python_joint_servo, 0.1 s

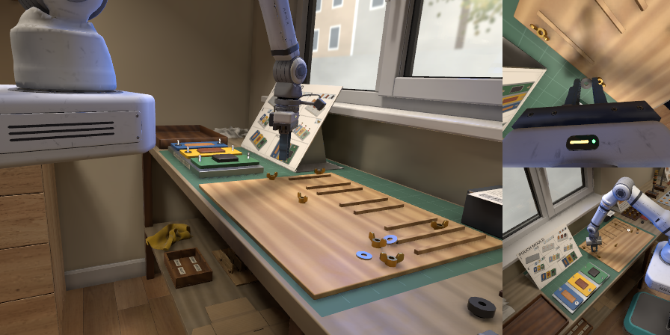R joints -1 52 103 0 25 60, 592 7 75, 1 0 -100, -85 -52 -1, 21. Torso joints 610. Base. Camera -95 -633 270, 64 73 -24, 76 -65 5
arm.servo_j([-0.015, 0.908, 1.792, 0.000, 0.435, 1.039])
arm.gripper.move(0.021)
torso.move(0.610)
base.move(0.000, 0.000, 0.000)

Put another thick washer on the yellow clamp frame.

arm.servo_j([-0.096, 0.867, 1.780, 0.000, 0.489, 1.068])
arm.gripper.move(0.000)
